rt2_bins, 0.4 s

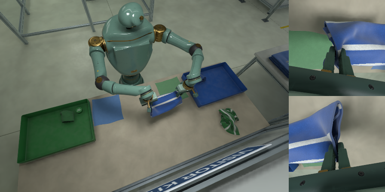R 550 0 241, 0 21 -98, -1 -98 -21, 8. L 550 225 245, 0 -21 -98, -2 -98 21, 10. Base. Camera 878 -195 1094, -42 18 -89, 33 94 4

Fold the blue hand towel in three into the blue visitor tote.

0 128 128 128 128 128 128 244 128 128 128 128 128 128 238 128 160 128
